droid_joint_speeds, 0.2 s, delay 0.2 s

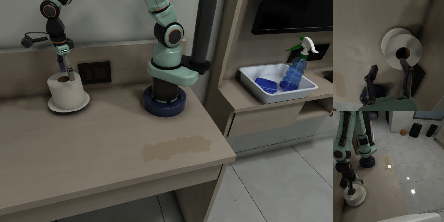R joints 33 24 -25 118 -13 39 -28, 207 -264 158, 0 -1 -100, -34 -94 1, 58. Camera 638 315 546, -70 -33 -63, -47 88 6

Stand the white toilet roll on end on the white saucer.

[-0.09, -0.12, 0.04, 0.03, 0.07, 0.09, 0.08, 0.37]
